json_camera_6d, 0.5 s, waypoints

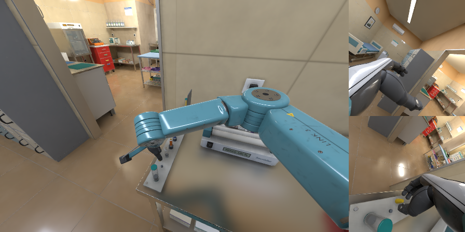R -63 152 465, 24 82 53, -36 -43 83, 24, tips 15 27 125, 24 66 126, 7 66 125. L -395 -162 85, -11 -52 85, 98 6 17, 84, tips 15 3 124, 21 -95 126, 4 -97 125. Base. Head -10 36. Camera 449, 0 -80 -59
{"right": {"position": [-0.063, 0.152, 0.465], "rotation": [-0.901, 0.390, -0.191, -0.361, -0.427, 0.829], "gripper": 0.024, "thumb": [0.015, 0.027, 0.125], "index": [0.024, 0.066, 0.126], "middle": [0.007, 0.066, 0.125]}, "left": {"position": [-0.395, -0.162, 0.085], "rotation": [0.137, -0.853, -0.504, 0.984, 0.058, 0.169], "gripper": 0.084, "thumb": [0.015, 0.003, 0.124], "index": [0.021, -0.095, 0.126], "middle": [0.004, -0.097, 0.125]}, "base": [0.000, 0.000, 0.000], "head": [-0.173, 0.637]}

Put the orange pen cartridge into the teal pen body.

{"right": {"position": [-0.047, 0.118, 0.449], "rotation": [-0.886, 0.330, -0.325, -0.463, -0.612, 0.641], "gripper": 0.023, "thumb": [0.015, 0.027, 0.124], "index": [0.024, 0.066, 0.126], "middle": [0.007, 0.066, 0.125]}, "left": {"position": [-0.411, -0.112, 0.174], "rotation": [0.117, -0.924, -0.365, 0.971, 0.183, -0.152], "gripper": 0.043, "thumb": [0.015, -0.019, 0.124], "index": [0.021, -0.073, 0.126], "middle": [0.004, -0.074, 0.125]}, "base": [0.000, 0.000, 0.000], "head": [-0.173, 0.637]}
